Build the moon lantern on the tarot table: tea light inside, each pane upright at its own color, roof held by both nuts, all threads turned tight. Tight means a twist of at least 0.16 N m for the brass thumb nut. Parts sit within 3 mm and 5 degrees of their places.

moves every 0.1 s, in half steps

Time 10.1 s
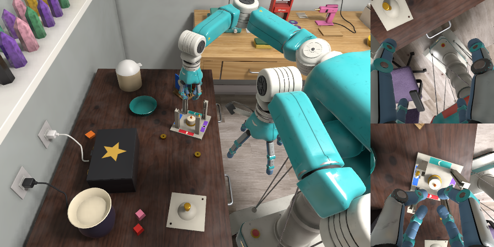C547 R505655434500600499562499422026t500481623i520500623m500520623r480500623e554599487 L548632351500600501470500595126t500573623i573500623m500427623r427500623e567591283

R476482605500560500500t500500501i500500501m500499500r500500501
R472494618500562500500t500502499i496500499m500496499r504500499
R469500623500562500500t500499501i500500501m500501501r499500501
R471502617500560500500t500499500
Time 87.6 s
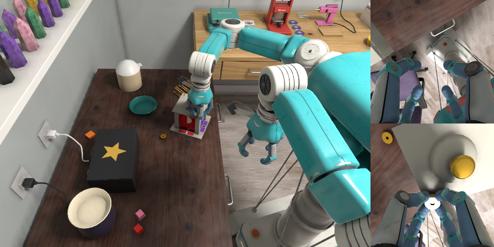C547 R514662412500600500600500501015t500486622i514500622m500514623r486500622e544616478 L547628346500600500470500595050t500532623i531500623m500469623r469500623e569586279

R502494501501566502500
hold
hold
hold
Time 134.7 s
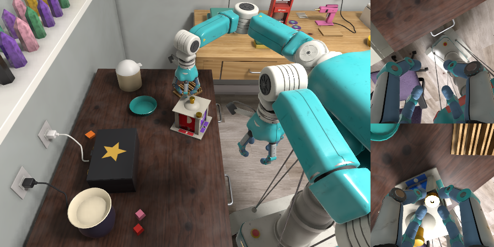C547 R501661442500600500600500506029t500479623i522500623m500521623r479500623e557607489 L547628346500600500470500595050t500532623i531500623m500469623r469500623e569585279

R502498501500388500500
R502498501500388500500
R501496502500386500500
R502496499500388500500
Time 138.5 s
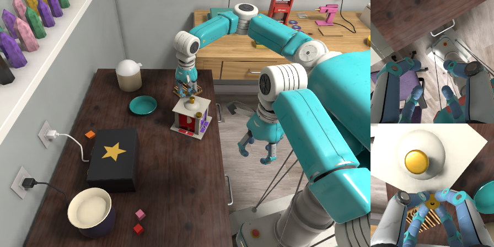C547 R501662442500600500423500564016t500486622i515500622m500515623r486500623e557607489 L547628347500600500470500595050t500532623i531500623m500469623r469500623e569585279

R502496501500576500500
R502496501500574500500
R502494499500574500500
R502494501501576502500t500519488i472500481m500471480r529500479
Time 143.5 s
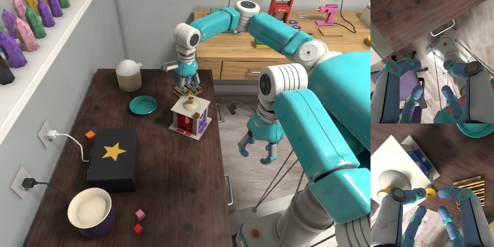C547 R501654444500600500532500595030t500478623i522500623m500522623r478500623e557605489 L547628346500600500470500595050t500532623i531500623m500469623r469500623e569585279

R485452556
R479460577
R478466581
R480472575
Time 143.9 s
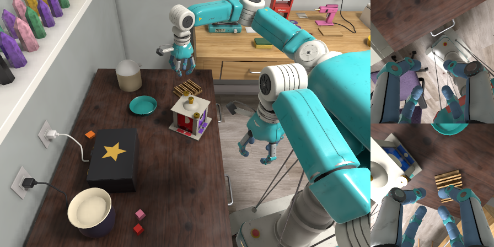C547 R496647459500600500532500595030t500478623i522500623m500522623r478500623e561600491 L547628347500600500470500595050t500532623i531500623m500469623r469500623e569585279

R485478554
R491486534
R496492516
hold
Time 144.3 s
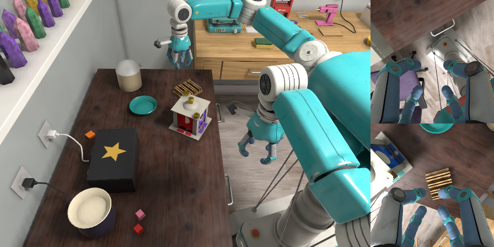C547 R494645466500600500532500595030t500478623i522500623m500522623r478500623e562599492 L547628346500600500470500595050t500532623i531500623m500469623r469500623e569585279

hold
hold
hold
hold
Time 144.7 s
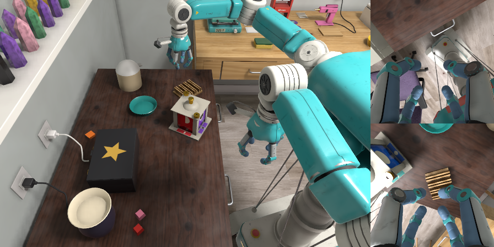C547 R494645466500600500532500595030t500478623i522500623m500522623r478500623e562599492 L547628346500600500470500595050t500532623i531500623m500469623r469500623e569585279

hold
hold
hold
hold
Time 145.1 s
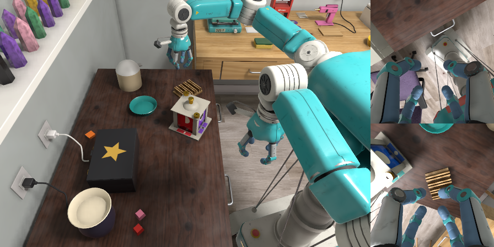C547 R494645466500600500532500595030t500478623i522500623m500522623r478500623e562599492 L547628346500600500470500595050t500532623i531500623m500469623r469500623e569585279

done
